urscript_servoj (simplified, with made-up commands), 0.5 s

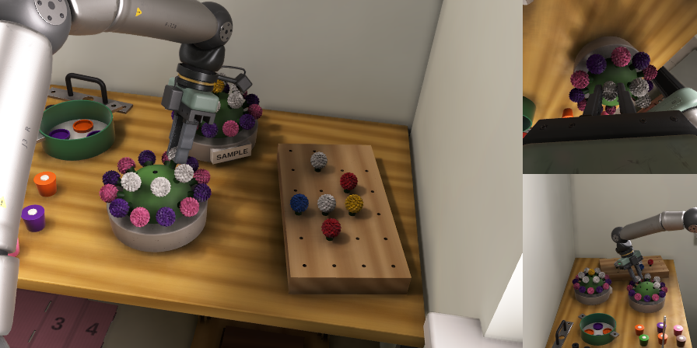R joints -10 52 -35 74 28 89 27, 576 -70 123, -39 18 -90, -77 -60 22, 24. Torso joints 536. Camera -218 -307 736, 78 9 -62, 14 -99 4
servoj([-0.1688, 0.9059, -0.6067, 1.2852, 0.4959, 1.5507, 0.4645])
rq_move(200)
set_torso([0.536])

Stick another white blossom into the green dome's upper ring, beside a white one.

servoj([-0.1722, 0.9116, -0.6119, 1.2853, 0.5003, 1.5577, 0.4614])
rq_move(167)
set_torso([0.535])
